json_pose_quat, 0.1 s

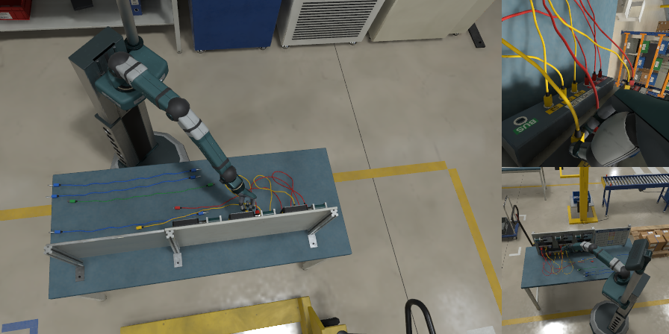R 847 -90 1080, 48 -63 -62, 62 74 -28, 0, tips 17 36 124, 16 58 125, 7 45 63. Base. Camera 983 -562 2802, -14 36 -92, 80 60 11
{"arm": {"position": [0.847, -0.090, 1.080], "rotation": [0.351, 0.250, 0.863, -0.262], "gripper": 0.000, "thumb": [0.017, 0.036, 0.124], "index": [0.016, 0.058, 0.125], "middle": [0.007, 0.045, 0.063]}, "base": [0.000, 0.000, 0.000]}

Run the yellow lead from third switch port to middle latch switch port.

{"arm": {"position": [0.854, -0.096, 1.083], "rotation": [0.339, 0.218, 0.871, -0.282], "thumb": [0.021, 0.068, 0.108], "index": [0.023, 0.025, 0.107]}}
